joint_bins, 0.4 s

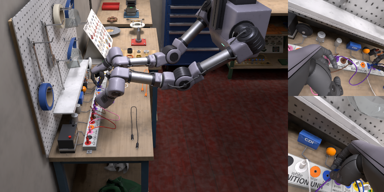R joints 43 -12 52 -29 -61 34, 716 -189 71, 5 0 -100, 92 -38 5, 3, tips 15 37 124, 21 53 125, 5 57 126, -12 43 56, -28 40 51. L joints 51 -8 52 30 -81 38, 681 40 124, -29 -78 -56, -86 -4 51, 10, tips 15 -29 108, 22 -64 110, 5 -44 74, -11 -40 66, -27 -38 59. Torso joints 523. Base. Camera 742 1337 1000, -16 -81 -56, -98 19 0

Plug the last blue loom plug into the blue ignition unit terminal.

133 125 110 109 131 135 0 129 135 124 127 124 126 128 124 126 128 128 128 128 128 128 128 128 128 128 128 128 28 128 128 128 128 128 128 128 128 128 128 128 128 128 128 128 128 128 128 128
